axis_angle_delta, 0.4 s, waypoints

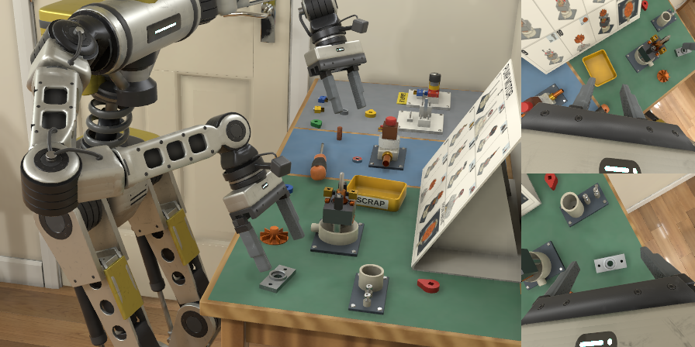R 459 -223 67, 48 -2 -88, -5 -100 0, 110. L 429 165 185, 46 -30 -84, -55 -84 0, 46. Base. Camera 944 -1324 753, -39 82 -42, 90 43 1

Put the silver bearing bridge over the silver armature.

right position: -0.2 0.2 -1.7; rotation: -0.38 0.73 0.57 0.4; gripper: 9.0
left position: 0.0 0.0 0.0
base: 0.0 0.0 0.0
